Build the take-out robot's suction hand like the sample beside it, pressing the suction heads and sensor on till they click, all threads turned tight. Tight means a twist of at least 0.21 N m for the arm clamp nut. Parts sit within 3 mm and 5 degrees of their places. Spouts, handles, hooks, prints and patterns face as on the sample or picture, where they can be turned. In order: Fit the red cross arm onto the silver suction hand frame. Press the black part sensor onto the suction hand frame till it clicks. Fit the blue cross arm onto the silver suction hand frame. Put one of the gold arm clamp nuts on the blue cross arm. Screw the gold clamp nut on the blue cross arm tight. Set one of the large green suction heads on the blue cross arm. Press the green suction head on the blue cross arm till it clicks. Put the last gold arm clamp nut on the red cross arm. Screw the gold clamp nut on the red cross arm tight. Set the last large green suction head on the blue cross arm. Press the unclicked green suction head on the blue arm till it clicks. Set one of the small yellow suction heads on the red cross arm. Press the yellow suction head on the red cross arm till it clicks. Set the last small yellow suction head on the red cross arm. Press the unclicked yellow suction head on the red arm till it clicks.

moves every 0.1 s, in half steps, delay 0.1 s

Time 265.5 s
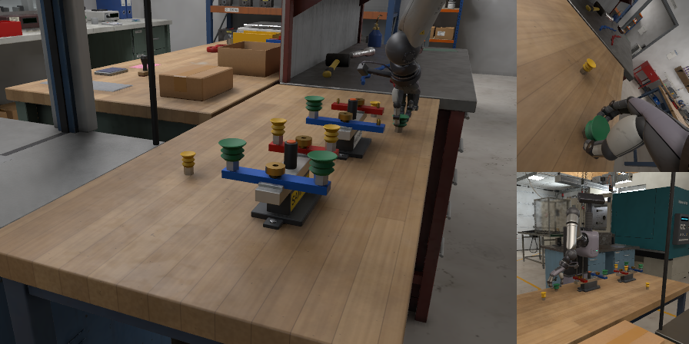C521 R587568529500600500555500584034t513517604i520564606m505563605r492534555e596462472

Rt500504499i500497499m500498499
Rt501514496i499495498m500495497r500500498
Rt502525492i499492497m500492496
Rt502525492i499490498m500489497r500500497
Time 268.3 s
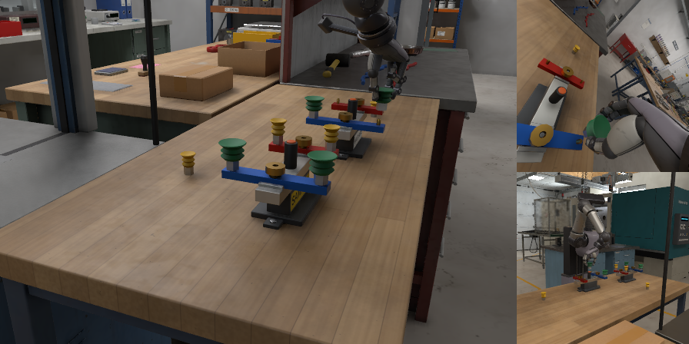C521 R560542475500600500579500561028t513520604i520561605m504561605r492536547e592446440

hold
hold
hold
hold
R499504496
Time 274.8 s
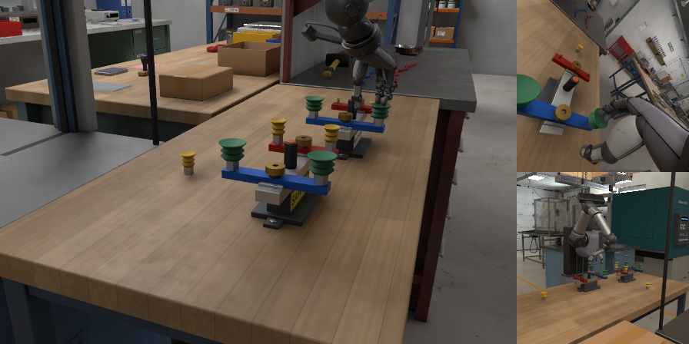C521 R553544469502600502580498560051t513507604i520571605m505570605r492534555e586449437

R504480501m500501502
R514480508i501501500
R527484516m500500499
R532494521
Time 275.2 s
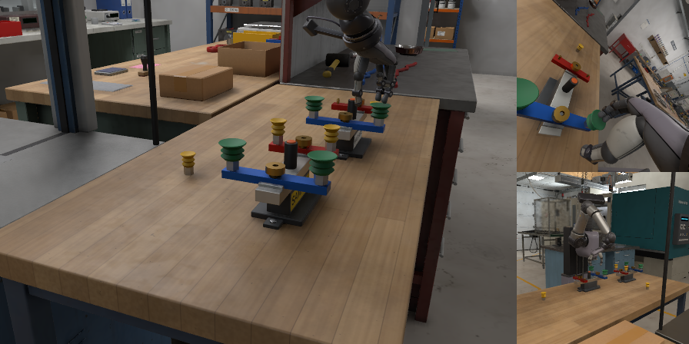C521 R555541470500600500580500560051t513507604i519570606m505571607r492534555e589447439

R532504523
R523522516
R514534508
R507536503e476512502
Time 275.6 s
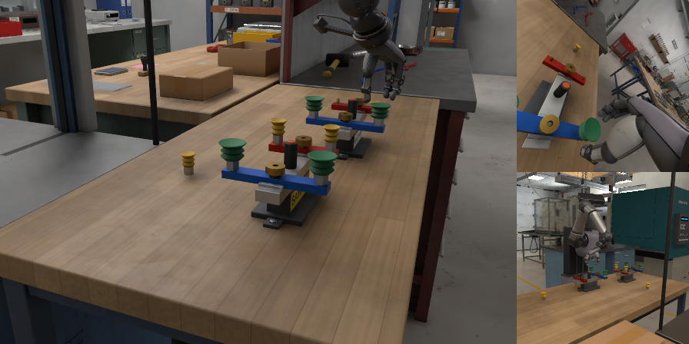C521 R559543473500600500580500560051t513507604i520570606m505571606r492534555e591447441

R502530500
R502518498
hold
R502504498
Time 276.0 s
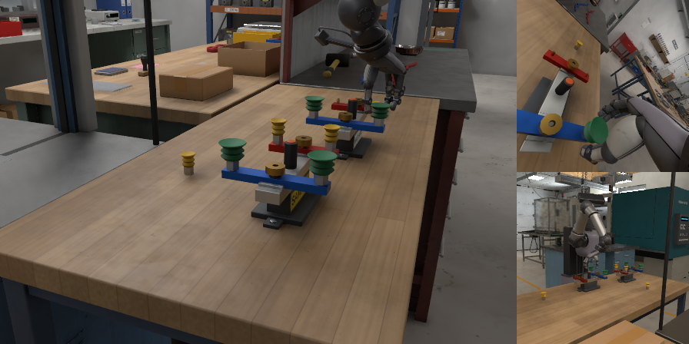C521 R559547473500600500580500560051t513507604i520570606m505571606r492534555e588448440

hold
R500500498
hold
Rt500505501i500496500m500495500
Rt500513501i500488500m500488500
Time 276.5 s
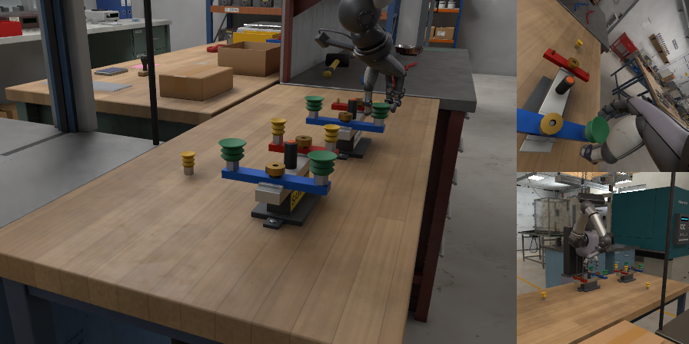C521 R559548473500600500580500560050t513508604i520570606m505570606r492534555e588448440

Rt500512500m500488500
Rt500511500i500488500m500488500
Rt500500499i500499499m500498499
Rt500505499i500497499m500497498
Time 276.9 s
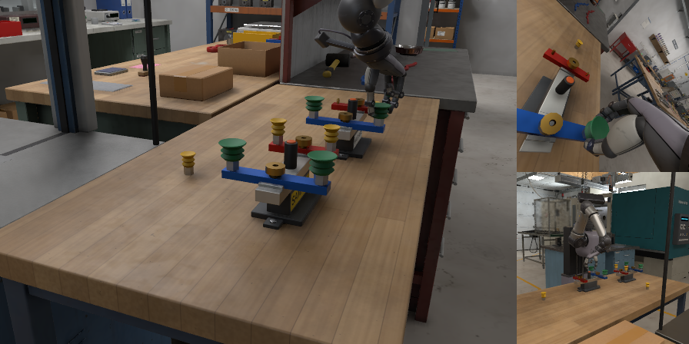C521 R560548474500600500580500560032t513516605i520561606m505561606r492534555e588448440

Rt500511497i499496498m500496497r500500498
Rt501515497i499494499m500494498
Rt501513497r500500497
Ri499493499m500493498
Rt500510498i500494499r500500498
Rt500508499i500495499m500494499r500500498
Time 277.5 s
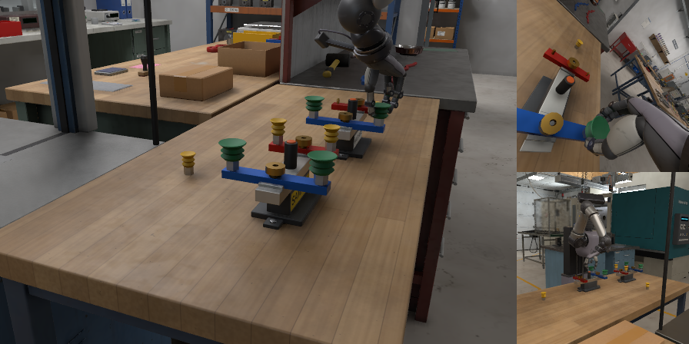C521 R559548473500600500580500560030t513517604i520560605m505561605r492534551e587448440

Rr500500498
Rm500495499r500500498
R500498498500498500500r500500498
R500498498500490500500
R500498498500484500500
R499496496500484500500t500510498i499495499r500501499
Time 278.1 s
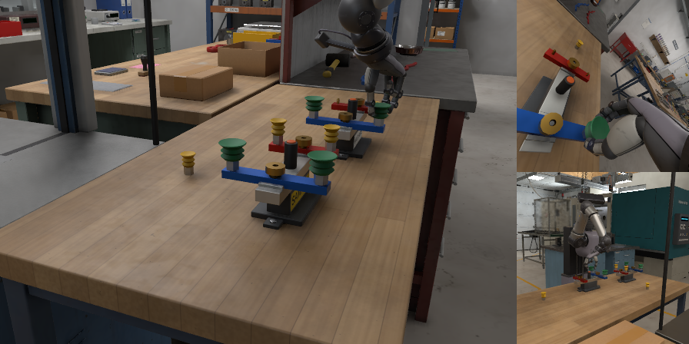C521 R559548473500600500578500562031t513517605i520560605m505561606r492534549e588448440

R500494498t499511498i499494499m500494498
Rt499513497r500501499
R500492498i499493499m500493498r500501499
hold
